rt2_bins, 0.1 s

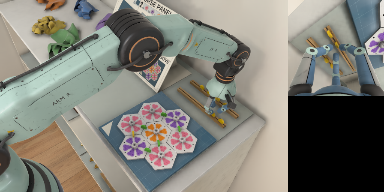R 644 -93 56, -1 1 -100, -50 87 1, 19, tips 0 -17 147, 16 9 146, -15 9 146. Base. Camera 74 -425 776, 41 54 -73, 79 -61 -1

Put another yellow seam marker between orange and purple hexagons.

0 128 128 128 128 128 128 221 128 128 128 128 128 128 128 128 128 128 128 128
